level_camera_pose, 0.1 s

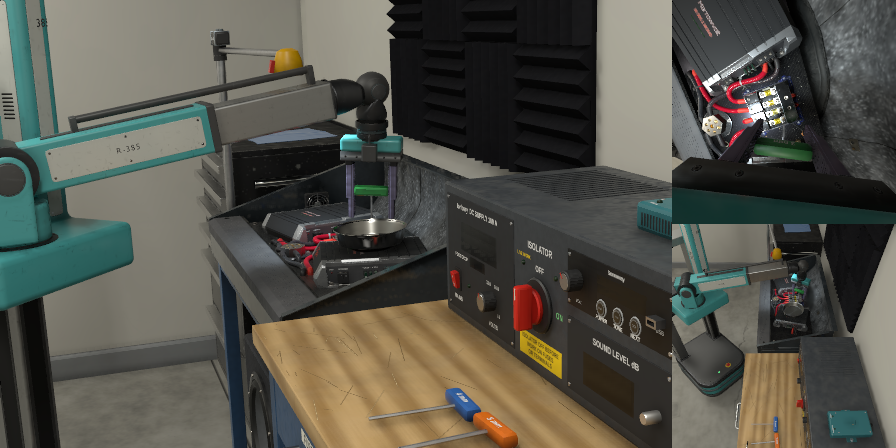R 57 430 2057, -4 100 9, 98 5 -18, 75. Camera 1340, -1 22 98, 100 5 0
R514608764496600509598505482075

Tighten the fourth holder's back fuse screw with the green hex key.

R515608764497600509584508446065
